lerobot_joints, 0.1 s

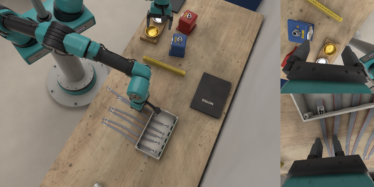R joints -25 73 47 -20 66 10, 793 80 25, 6 3 -100, 40 -92 0, 32. L joints 7 18 107 -7 42 -50, 564 379 172, 22 -23 -95, -72 -70 1, 94. Camera 1109 -176 1144, -30 24 -92, 63 78 0
{"right_j1.pos": -25.4, "right_j2.pos": 73.4, "right_j3.pos": 47.2, "right_j4.pos": -20.0, "right_j5.pos": 65.5, "right_j6.pos": 10.4, "right_grip.pos": 34, "left_j1.pos": 6.9, "left_j2.pos": 17.9, "left_j3.pos": 106.7, "left_j4.pos": -6.7, "left_j5.pos": 42.4, "left_j6.pos": -50.4, "left_grip.pos": 100}

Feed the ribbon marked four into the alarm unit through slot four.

{"right_j1.pos": -25.7, "right_j2.pos": 68.4, "right_j3.pos": 57.9, "right_j4.pos": -20.4, "right_j5.pos": 61.4, "right_j6.pos": 12.1, "right_grip.pos": 34, "left_j1.pos": 6.9, "left_j2.pos": 17.9, "left_j3.pos": 106.7, "left_j4.pos": -6.8, "left_j5.pos": 42.4, "left_j6.pos": -50.4, "left_grip.pos": 100}
